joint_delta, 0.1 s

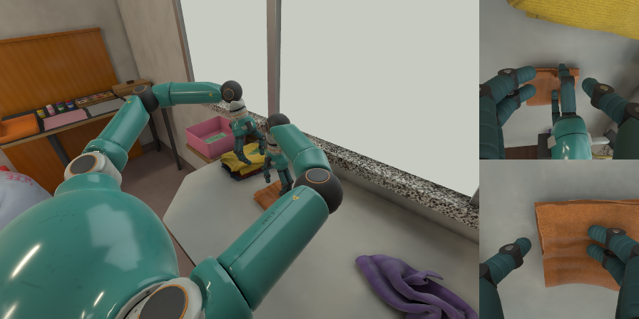R joints 128 30 -79 65 -83 90 -22, 586 42 38, -1 1 -100, -7 -100 -1, 62, tips 0 -40 145, 12 39 147, -12 39 146. L joints 134 72 -86 95 -66 74 47, 575 135 125, 8 -32 -94, 99 -6 10, 51, tips 0 34 145, 12 -33 146, -12 -34 147. Torso joints 273. Base. Camera 105 -405 598, 50 66 -56, 77 -64 -8

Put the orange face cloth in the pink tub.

R500499500500500500500502t500500500i500501500m500501500 L500500500500500500500501t500501500i500500500m500500500 B500500500
